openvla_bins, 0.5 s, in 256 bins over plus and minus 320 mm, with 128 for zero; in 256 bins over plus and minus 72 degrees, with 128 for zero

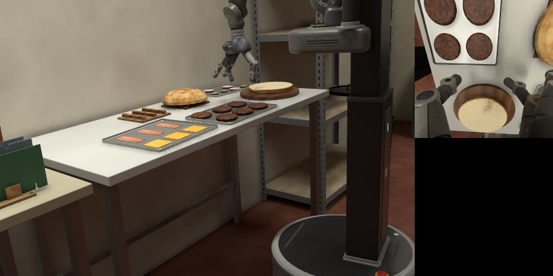R 147 -266 1904, 11 96 25, -73 -10 68, 93, tips 0 -62 176, 30 124 157, 0 55 178, -30 120 161. Base. Camera 1252, -8 -96 -28

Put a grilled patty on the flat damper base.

120 140 110 135 184 146 148 128 128 128 128 128 128 128 128 128 128 128 129 128 128 128
